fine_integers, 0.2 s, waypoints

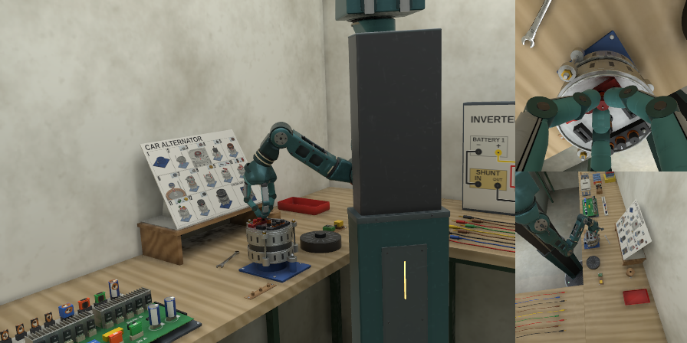R 103 334 163, 1 -1 -100, -33 -95 0, 7, tips 0 -10 152, 11 6 152, -11 6 151. Base. Camera -1363 409 552, 98 -5 -18, -6 -100 -6
10267,33379,16264,30927,-5166,175,702,0,-987,15191,1088,628,15184,-1126,650,15142,0,0,0

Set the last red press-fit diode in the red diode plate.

10267,33379,16064,30933,-5320,38,0,0,-781,15089,686,427,14980,-725,500,14990,-2,0,-1
